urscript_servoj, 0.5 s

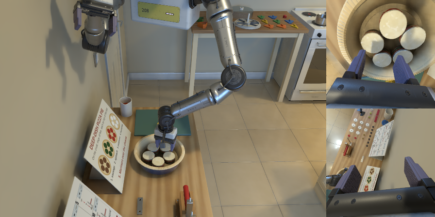R joints 63 -11 -22 95 16 -110 -18, 609 22 728, 64 31 -70, 69 -63 35, 94. L joints 37 32 -88 85 45 -63 67, 387 167 100, 0 0 -100, 6 -100 0, 61. Torso joints 748. Base. Camera 1296 525 1044, -74 -30 -60, -39 92 1
servoj([1.1073, -0.1940, -0.3756, 1.6533, 0.2756, -1.9241, -0.3117]) # right
rq_move(0) # right
servoj([0.6537, 0.5612, -1.5359, 1.4824, 0.7771, -1.0949, 1.1669]) # left
rq_move(91) # left
set_torso([0.748])
set_base([0.000, 0.000, 0.0000])

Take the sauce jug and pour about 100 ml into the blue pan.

servoj([1.1073, -0.1937, -0.3751, 1.6542, 0.2762, -1.9257, -0.3119]) # right
servoj([0.8008, 0.5261, -1.7864, 1.5352, 0.8363, -1.0266, 1.3723]) # left
rq_move(6) # left
set_base([0.000, 0.000, 0.0001])
